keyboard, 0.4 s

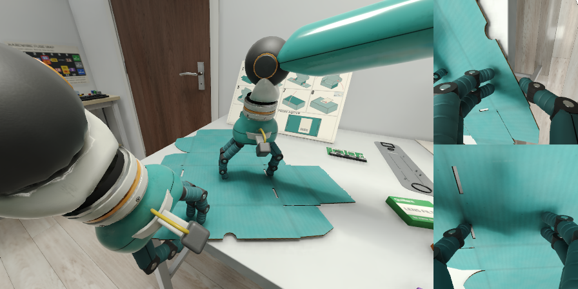R 75 231 316, -3 99 14, -100 -2 -3, 95, tips 0 -56 145, 12 55 147, -12 56 147. L -49 231 164, 26 89 39, -50 46 -73, 32, tips 0 26 146, 12 -23 147, -12 -23 147. Base. Head -3 27. Camera 251, 0 45 89, 100 0 0

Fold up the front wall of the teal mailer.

R> z7 thumb 0 -1 1 L> a3 r35 w25 x12 thumb 0 -1 0
